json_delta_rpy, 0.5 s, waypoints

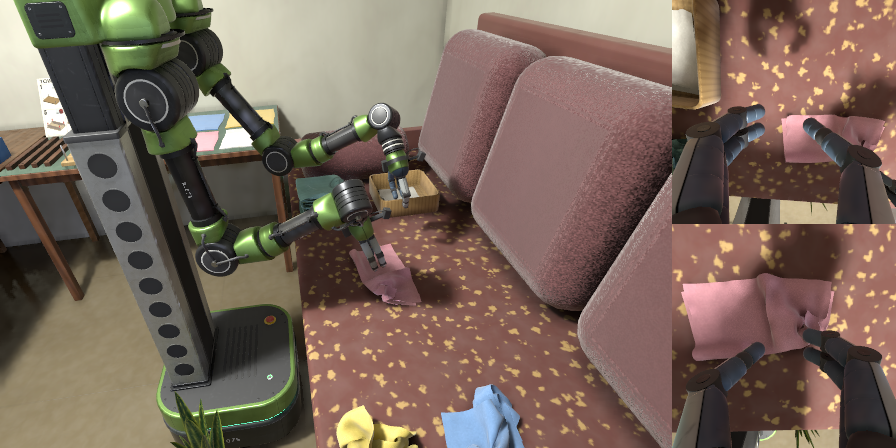R 500 -227 798, 32 -3 -95, 12 -99 7, 41, tips 0 -30 145, 12 29 147, -12 29 146. L 624 -45 862, 16 0 -99, 4 -100 0, 42, tips 0 30 146, 12 -29 147, -12 -29 147. Base. Camera 322 -1043 1454, 9 83 -55, 99 -14 -5

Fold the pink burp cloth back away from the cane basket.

{"right": {"position": {"x": -9.6, "y": 23.1, "z": -43.0}, "rotation": {"roll": -0.3, "pitch": 0.0, "yaw": 0.6}, "thumb": {"thumb_x": 0.0, "thumb_y": 0.2, "thumb_z": -0.1}, "index": {"index_x": 0.0, "index_y": 0.2, "index_z": 0.0}, "middle": {"middle_x": 0.0, "middle_y": 0.2, "middle_z": 0.0}}, "left": {"position": {"x": -48.0, "y": -141.4, "z": -109.9}, "rotation": {"roll": 2.5, "pitch": 20.6, "yaw": 3.2}, "thumb": {"thumb_x": 0.0, "thumb_y": 0.3, "thumb_z": -0.4}, "index": {"index_x": 0.0, "index_y": -0.3, "index_z": 0.0}, "middle": {"middle_x": 0.0, "middle_y": 0.1, "middle_z": 0.1}}, "base": {"forward": 0.1, "left": 0.0, "turn_left": 0.0}}
